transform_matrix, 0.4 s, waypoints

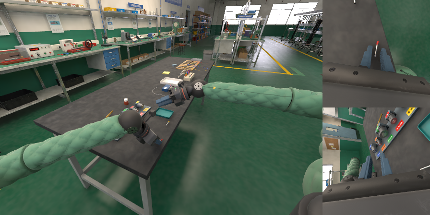R 697 -263 145, 39 83 -40, 29 -52 -80, 21. L 574 -200 16, 14 -56 -82, -97 -24 0, 21. Camera 143 -39 493, 78 -33 -53, -39 -92 0
right matrix: 0.876 0.286 0.387 0.697 -0.195 -0.525 0.829 -0.263 0.440 -0.802 -0.404 0.145; gripper: 0.021
left matrix: 0.198 -0.971 0.137 0.574 -0.796 -0.240 -0.556 -0.200 0.572 0.001 -0.820 0.016; gripper: 0.021

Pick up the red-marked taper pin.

right matrix: 0.877 0.286 0.387 0.698 -0.195 -0.525 0.829 -0.263 0.440 -0.802 -0.404 0.145
left matrix: 0.210 -0.968 0.135 0.574 -0.797 -0.249 -0.551 -0.200 0.567 0.008 -0.824 0.014; gripper: 0.000
